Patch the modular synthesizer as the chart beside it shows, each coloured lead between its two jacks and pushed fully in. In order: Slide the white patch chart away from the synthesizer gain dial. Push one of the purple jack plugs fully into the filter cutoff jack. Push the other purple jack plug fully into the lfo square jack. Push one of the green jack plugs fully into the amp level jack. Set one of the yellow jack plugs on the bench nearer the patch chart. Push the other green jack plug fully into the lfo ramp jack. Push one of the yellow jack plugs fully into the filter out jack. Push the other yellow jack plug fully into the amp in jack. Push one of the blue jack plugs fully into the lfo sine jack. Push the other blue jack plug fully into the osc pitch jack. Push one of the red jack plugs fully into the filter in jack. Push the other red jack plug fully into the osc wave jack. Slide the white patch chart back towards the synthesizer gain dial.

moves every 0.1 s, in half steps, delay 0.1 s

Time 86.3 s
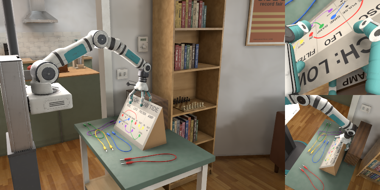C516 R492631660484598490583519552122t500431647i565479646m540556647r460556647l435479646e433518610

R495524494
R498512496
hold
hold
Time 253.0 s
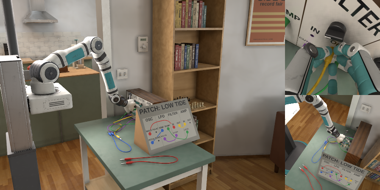C516 R494655685572556542533526409022t500486646i516495646m509513647r485522647l475492647e423527625

R470462473501514513500
R457448457498522516500
R448448439496530519500
R446464431494532518500
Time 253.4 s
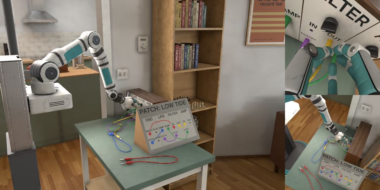C516 R488648679571562534522527406022t500486646i516495646m509513647r485522647l475492647e419517623

R452486427492534514500
R456508428488534513500
R460522429488534513500
R462528430486536512500
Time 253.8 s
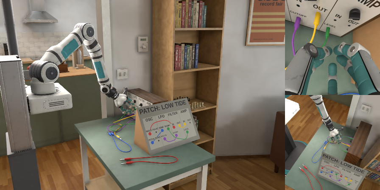C516 R477645664569571514495523403022t500486646i516495646m509513647r485522647l475492647e412507621

R462530430486536512500
R462532433486534512500
R464532434486534512500
R466532438488534513500
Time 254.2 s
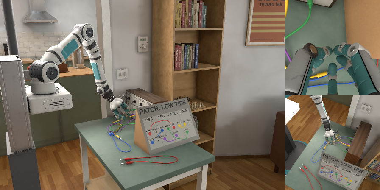C516 R469652648562577490469512406022t500486646i516495646m509513647r485522647l475492647e411508623

R466534438488534513500
R469534440486534512500
R470536443485532514500
R472536450488530513500
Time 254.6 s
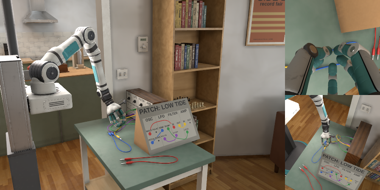C516 R461660635549581467445500416022t500486646i516495646m509513647r485522647l475492647e412513625

R478534459489526512500
R482530470493520510500
R488524479495516506500
R494512488
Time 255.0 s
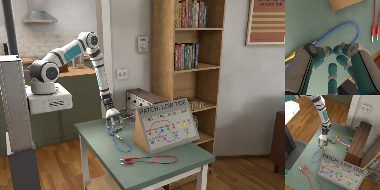C516 R456668625534581453431488429022t500486646i516495646m509513647r485522647l475492647e416520627

R498504493499502502500
hold
hold
hold
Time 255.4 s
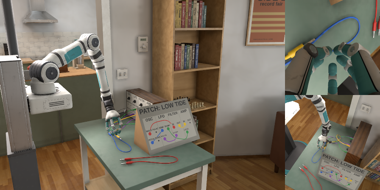C516 R455670624531581450429485432022t500486646i516495646m509513647r485522647l475492647e417522628

hold
R498508499
R498522499
R498530499
R498530499501502498500
R498526499
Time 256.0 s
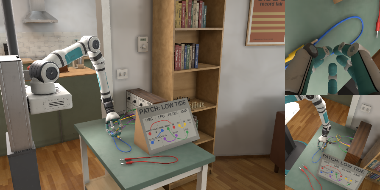C516 R455674624531581450429485432022t500486646i516495646m509513647r485522647l475492647e418526629

R498520499
R498514499
R498510499
R492506501
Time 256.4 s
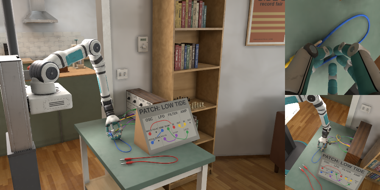C516 R455679624531581450428486432022t500486646i516495646m509513647r485522647l475492647e419531630

R483502503
R473498503
R466498505
R461498506
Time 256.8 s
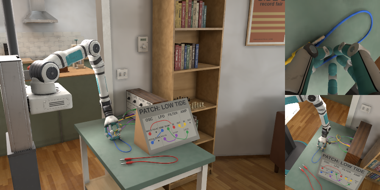C516 R452680625531581450428486432022t500486646i516495646m509513647r485522647l475492647e417531632

R455498507
R452498507
R453498510
R453498510
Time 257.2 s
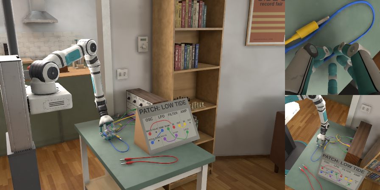C516 R441680628532581450428487432022t500486646i516495646m509513647r485522647l475492647e409530636

R452498507
R452498507
R454498509
R455498507
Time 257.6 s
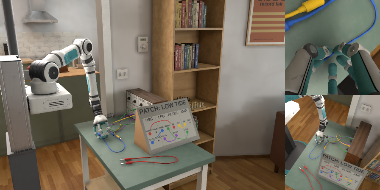C516 R432680630532581450428487432022t500486646i516495646m509513647r485522647l475492647e403530638

R458498507
R466498505
R479496502
R495486496
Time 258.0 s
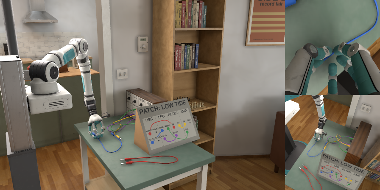C516 R423680632532581450428487432022t500486646i516495646m509513647r485522647l475492647e397530640

R512474494
R534470490
R555470486
R577476479
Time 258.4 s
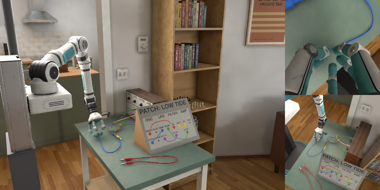C516 R427675631531581450428486432022t500486646i516495646m509513647r485522647l475492647e401524637

R592480476
R599488473
R600496474
R599504476
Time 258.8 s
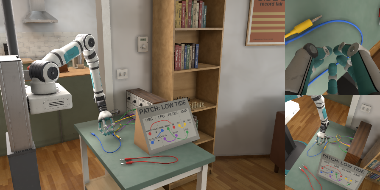C516 R448671626531581450428486432022t500486646i516495646m509513647r485522647l475492647e415524630

R594510477
R577516479
R559520484
R538522488
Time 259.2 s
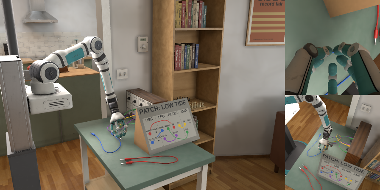C516 R465674622531581450428486432022t500486646i516495646m509513647r485522647l475492647e424527625

R523520492
R511518495
R502514497
R493508492
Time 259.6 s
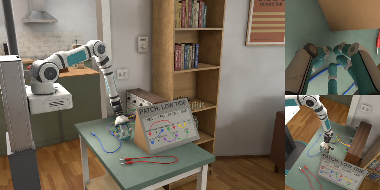C516 R471678620531581450428486432022t500486646i516495646m509513647r485522647l475492647e428533624

R484500488
R473498483
R464498481
R455498487
